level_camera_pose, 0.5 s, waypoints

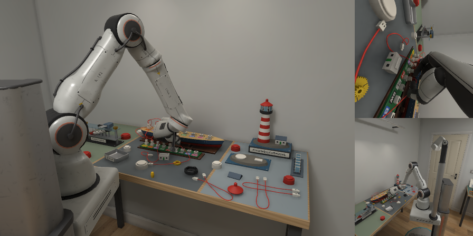R -44 489 1190, 30 68 67, -89 -4 44, 7, tips 24 47 155, 25 89 157, 8 61 106, -14 57 93, -30 55 84. Base. Camera 534, -1 29 96, 100 2 0
R489622548530568567411496544007t500500500i500500500m500500500r500500500l500500500 B500500500

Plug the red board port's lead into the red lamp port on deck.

R488616546532566568411497545000t501504499i501495498m500500499r500500499l500500499
